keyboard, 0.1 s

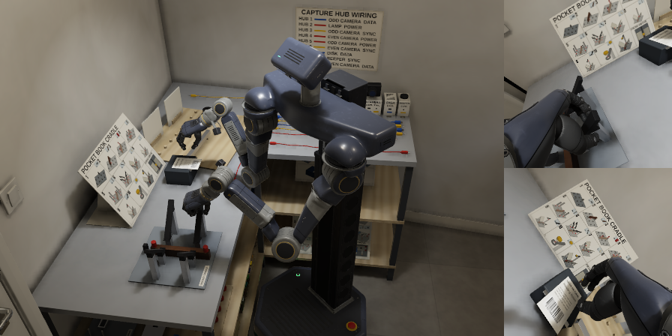R -319 1092 1643, -24 96 16, -96 -21 -19, 21, tips 15 28 125, 24 65 125, 6 65 125, -10 40 66, -22 39 60. L -246 1130 1277, 5 98 20, 98 -1 -18, 27, tips 15 -25 125, 23 -67 126, 6 -67 125, -10 -42 56, -22 -41 51. Base. Camera 1260, -3 60 80, 100 5 0

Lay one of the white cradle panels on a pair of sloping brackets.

L> z5 ring 0 0 1 little 0 0 2
